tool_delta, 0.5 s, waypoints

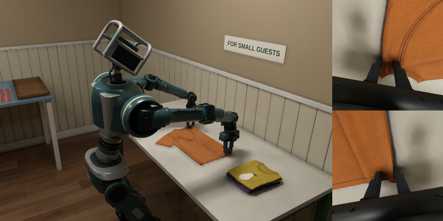R 355 849 1459, 0 100 1, 86 0 50, 30. L 165 848 1784, 0 100 1, -87 0 -50, 29. Base. Camera 874, 0 38 92, 100 0 0

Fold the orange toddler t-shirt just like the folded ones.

R500499490500500500514 L500500490500500500515 B500500500
